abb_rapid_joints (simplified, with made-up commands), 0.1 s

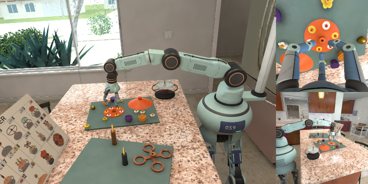R joints 92 67 34 6 77 44, -34 -719 985, 0 -5 -100, -73 -68 4, 39, tips 0 -28 147, 24 13 147, -24 14 147. Torso joints 302. Base. Camera 1111 -502 1590, -91 -4 -42, -2 100 -6
MoveAbsJ [92.1,67.1,33.5,6.0,76.8,43.8], v10, fine, tool0;
g_MoveTo 39.1;
Set_thumb [0.0,-27.6,146.9];
Set_index [24.0,13.4,146.6];
Set_middle [-23.9,13.7,146.8];
Set_torso [302.3];
Set_base [0.0,0.0,0.0];

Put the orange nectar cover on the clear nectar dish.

MoveAbsJ [92.0,68.5,31.4,6.0,77.3,43.9], v100, fine, tool0;
g_MoveTo 39.5;
Set_thumb [0.0,-27.9,146.8];
Set_index [24.3,14.1,146.1];
Set_middle [-23.9,13.7,146.7];
Set_base [0.0,0.1,0.0];
